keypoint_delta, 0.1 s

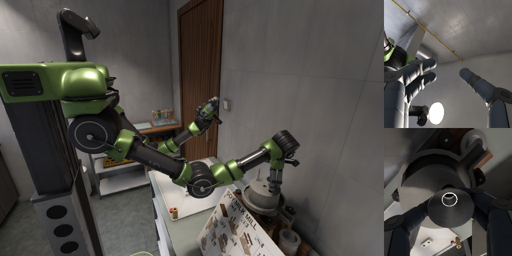R 356 519 659, -1 100 -4, -23 -5 -97, 24, tips 0 -20 144, 12 20 145, -12 21 146. L 58 182 729, -22 -40 -89, 71 -69 13, 34, tips 0 26 145, 12 -25 147, -12 -25 147. Base. Camera 805, 0 36 93, 100 1 0

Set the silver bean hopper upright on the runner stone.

R499502500498500485505501514t500510497i500491497m500489497 L463435516478513494497529494t500500500i500500500m500500500 B500500500
